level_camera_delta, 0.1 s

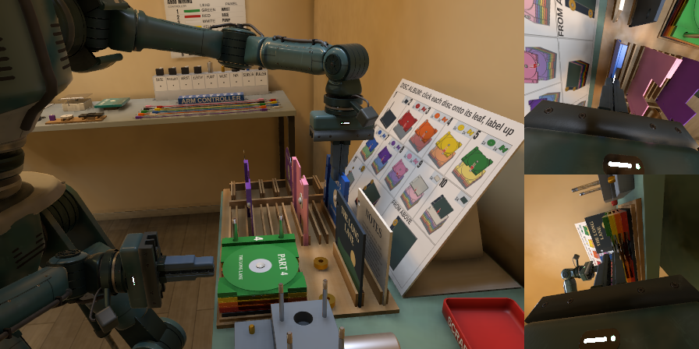R -104 364 502, 100 2 7, -2 100 1, 4. L 134 295 693, -4 100 0, -100 -4 -7, 0. Base. Camera 421, -2 39 92, 100 5 0

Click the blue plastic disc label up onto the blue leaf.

R496491499499500500503 L500499500500500498499 B500500500
